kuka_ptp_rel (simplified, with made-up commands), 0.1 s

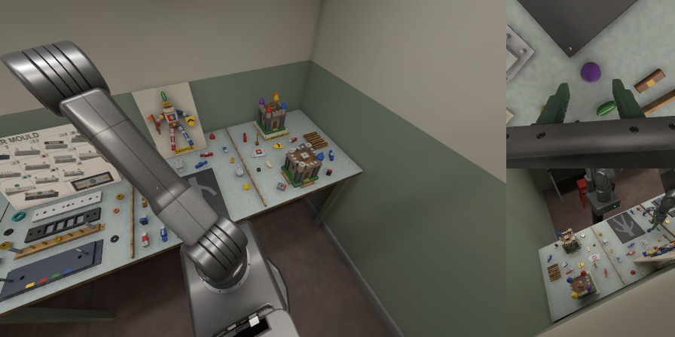R joints -29 51 87 0 42 -26, 536 190 70, 0 0 -100, -82 57 0, 54. Torso joints 487. Base. Camera -98 -29 744, 58 -25 -77, -39 -92 0

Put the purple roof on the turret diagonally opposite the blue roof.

PTP_REL {A1 0.06, A2 1.03, A3 -0.08, A4 0.00, A5 -0.94, A6 -0.06}
